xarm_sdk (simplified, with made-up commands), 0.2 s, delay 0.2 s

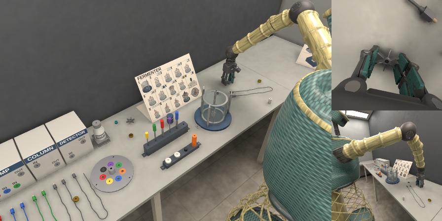R 785 -506 20, -1 0 -100, 26 96 0, 47. Base. Camera -48 782 1112, 56 -47 -68, -66 -75 -3
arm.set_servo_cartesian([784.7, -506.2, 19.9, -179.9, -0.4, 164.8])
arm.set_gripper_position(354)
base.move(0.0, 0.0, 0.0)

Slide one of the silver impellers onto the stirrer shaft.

arm.set_servo_cartesian([783.1, -503.3, 33.4, -179.7, -0.3, 164.5])
arm.set_gripper_position(282)
